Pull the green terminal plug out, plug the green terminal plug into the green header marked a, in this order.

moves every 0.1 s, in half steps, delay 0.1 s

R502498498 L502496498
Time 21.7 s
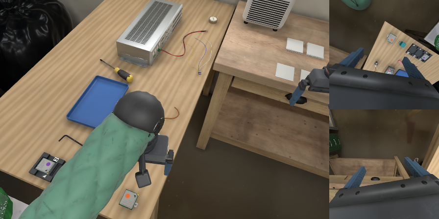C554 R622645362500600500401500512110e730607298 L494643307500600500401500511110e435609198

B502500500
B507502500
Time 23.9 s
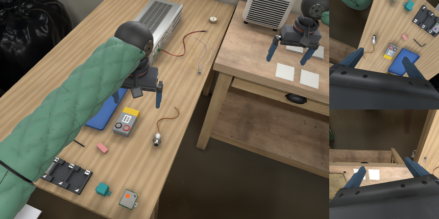C554 R617645412500600500401500512110e725607348 L489642358500600500401500512110e428610249

R502500502 L505500515500496500500
L509502529500492500496
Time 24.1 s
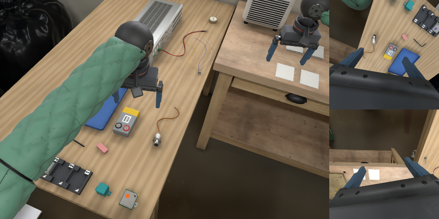C554 R617645413500600500401500512110e725607348 L489643359500600500401500512110e428609249

L515506550500484500500e527446545
L520508569500480500492e540426559
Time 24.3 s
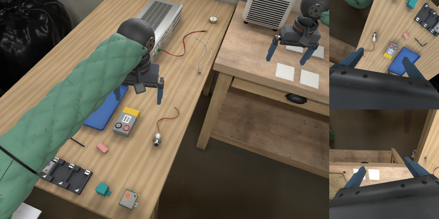C554 R617645413500600500401500512110e725607348 L490643363500600499400500508110e429607252

L525510585502476502500e546426576
L526514590502474500497e544440586
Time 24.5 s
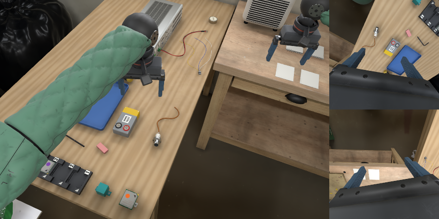C554 R617645413500600500401500512110e725607348 L492644371500600499400500500102e434599257

L526516597502472500500
L524516597502472500496
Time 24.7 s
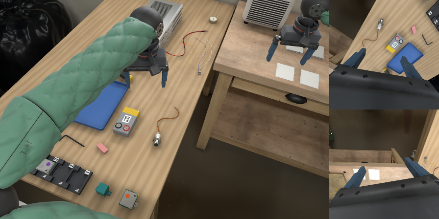C554 R617645413500600500401500512110e725607348 L495646382500600499401500489099e439592265

R501496496 L526516599502470500500
L526516599502470500497
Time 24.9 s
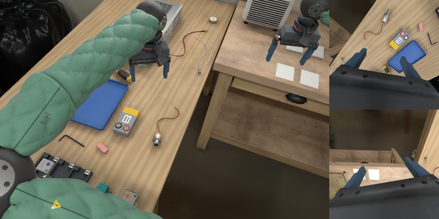C554 R617645413500600500401500512110e724607348 L497649392500600499402500479095e444586274

L527516601502470500500
L526516599502472500496
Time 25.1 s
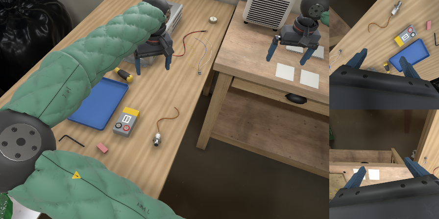C554 R617645413500600500401500512110e725607348 L500651403500600499405500468092e450582284

L527518601502472502500e552500611
L525520601502470502497e536526613
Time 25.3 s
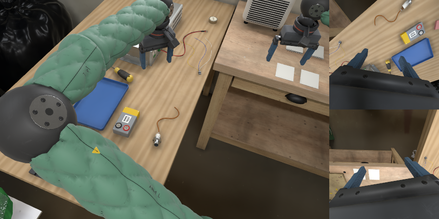C554 R617645413500600500401500512110e725607348 L503653414500600499409499458088e457579294

L525522601504470499500e536534613
L522522600504470499496e535538609
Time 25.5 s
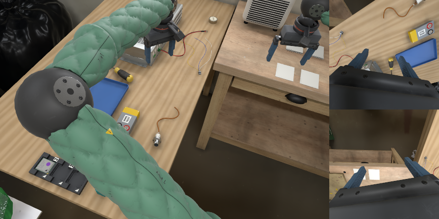C554 R617645413500600500401500512110e725607348 L505656425499600499414499448085e461581305

L524522599502470500500e534550613
L524524599502470500500e538556612
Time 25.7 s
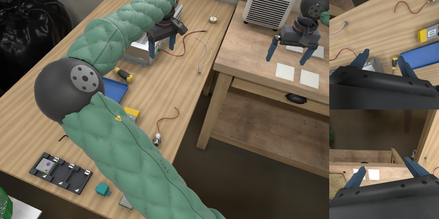C554 R617645413500600500401500512110e724607348 L508658436500600499421499439081e464584315

L522526598502470500500e545554607
L522528598502472500500e548560606
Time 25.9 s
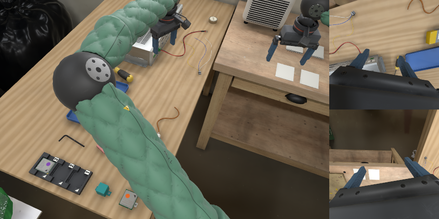C554 R617645413500600500401500512110e725607348 L510662447500600499428499431081e467589325

L520530596502472502500e560556603
L517534595502470502500
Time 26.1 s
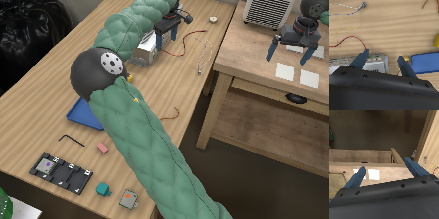C554 R617645413500600500401500512110e725607348 L512664455500600499433499425081e472594335

L516538591502470500500
L513544587502472500500
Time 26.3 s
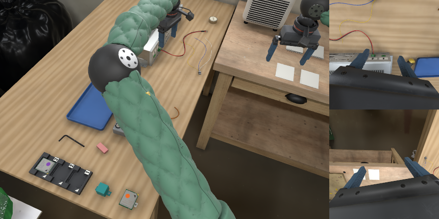C554 R617645413500600500401500512110e725607347 L514669466500600499442499419081e479598344

L506546574502476502500e553574582
L500546555502478502500e537574565
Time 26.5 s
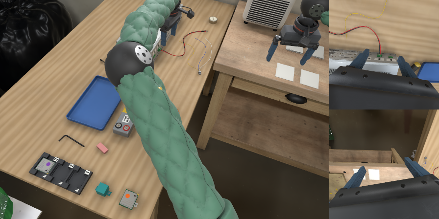C554 R617645413500600500401500512110e725607347 L515674476500600499451499413081e486602352

L494538530502484500500
L496522511502490500500
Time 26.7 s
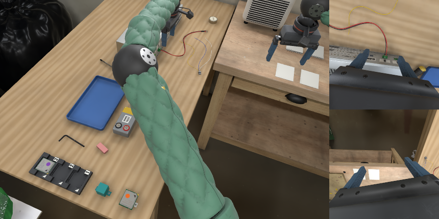C554 R617645413500600500401500512110e725607348 L515681483500600499460499409081e488609358

L498508502
L500500498
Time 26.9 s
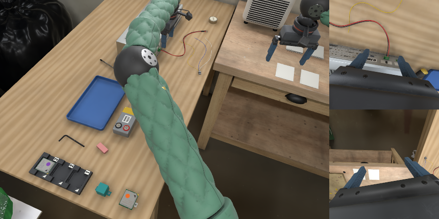C554 R617645413500600500401500512110e725607347 L515683484500600499462500407081e489611359

hold
hold
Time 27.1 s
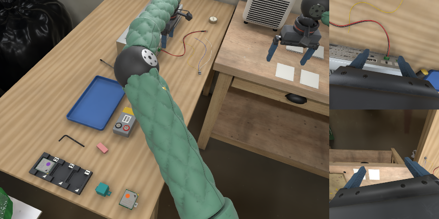C554 R617645412500600500401500512110e725607347 L515683484500600500462500407081e489611360

hold
hold
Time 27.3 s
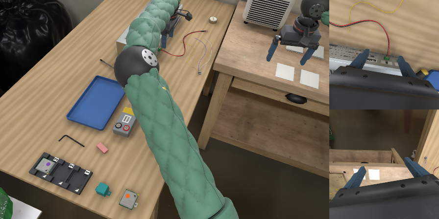C554 R617645413500600500401500512110e725607347 L515683484500600500462500407081e489611360

hold
L503492495
L503490495
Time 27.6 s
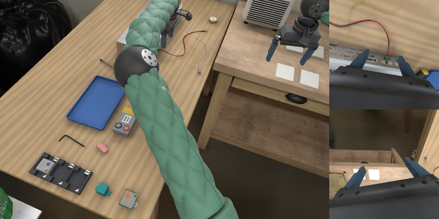C554 R617645413500600500401500512110e725607347 L515683484500600500462500407081e489611360

L501492496
hold
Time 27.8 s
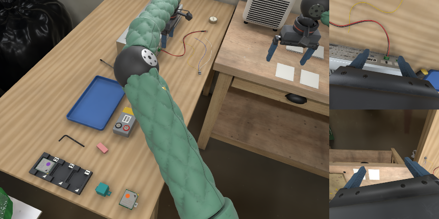C554 R617645413500600500401500512110e725607347 L515683484500600500462500407081e489611359

hold
L499506494500500502487
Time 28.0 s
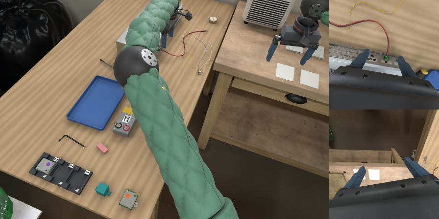C554 R617645413500600500401500512110e725607347 L515683484500600500462500407081e489611359

L492516492500500502463
L486528491500498500500
